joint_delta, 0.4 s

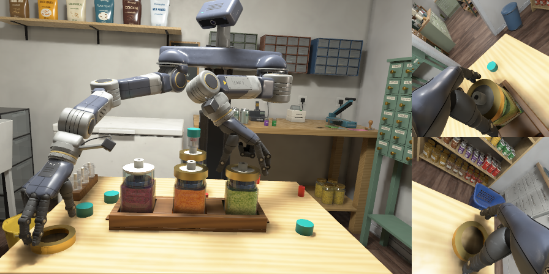R joints 41 79 -94 40 74 -43 20, 700 -419 865, 0 0 -100, 97 -26 0, 96, tips 15 -12 123, 24 106 124, 6 107 125, -10 40 66, -21 39 59. L joints -16 88 -89 34 59 -114 127, 582 12 966, 0 1 -100, -12 -99 -1, 96, tips 15 12 123, 24 -106 124, 6 -106 125, -10 -40 66, -21 -40 59. Torso joints 569. Base. Camera 1277 -132 1187, -98 6 -19, 5 100 5

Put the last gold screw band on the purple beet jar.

R500500500501500500501500t500500500i500500500m500500500r500500500l500500500 L510500500522498501496500t500495501i500505501m500505500r500500500l500500499 B500500500
